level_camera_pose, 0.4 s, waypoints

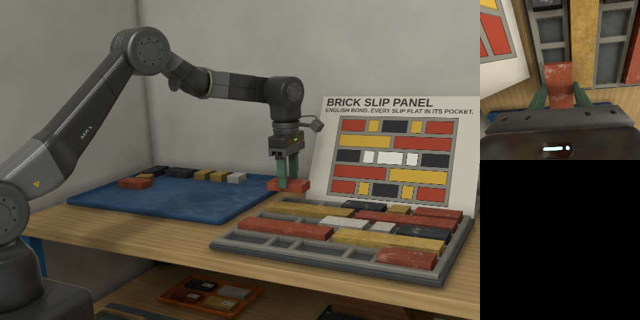R 99 358 1343, -1 100 0, -52 0 -85, 50. Base. Camera 440, -1 22 98, 100 6 0
R525589586499600500448500415050 B500500500

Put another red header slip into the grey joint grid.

R531593585500600500449500414040 B500501500
